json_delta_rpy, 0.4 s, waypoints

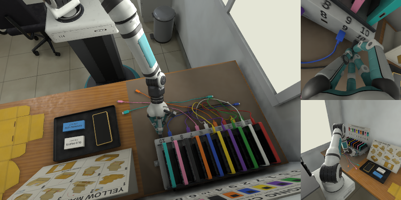R 649 324 849, 71 -7 -70, -30 -93 -22, 0, tips 0 -7 150, 23 -7 141, 6 3 150, -2 9 151, -7 0 151. Base. Camera 798 265 1599, -38 6 -92, 19 98 -2

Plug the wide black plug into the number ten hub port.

{"arm": {"position": {"x": 9.0, "y": -1.7, "z": 1.8}, "rotation": {"roll": 0.1, "pitch": -0.4, "yaw": 0.0}, "grip": 0.18, "thumb": {"thumb_x": 0.0, "thumb_y": 23.8, "thumb_z": -13.9}, "index": {"index_x": -0.6, "index_y": 0.2, "index_z": -0.2}, "middle": {"middle_x": -19.7, "middle_y": -23.2, "middle_z": -19.1}, "ring": {"ring_x": 16.0, "ring_y": -28.1, "ring_z": -18.8}, "little": {"little_x": 29.8, "little_y": 6.7, "little_z": -18.9}}, "base": {"forward": 0.2, "left": 0.1, "turn_left": 0.0}}
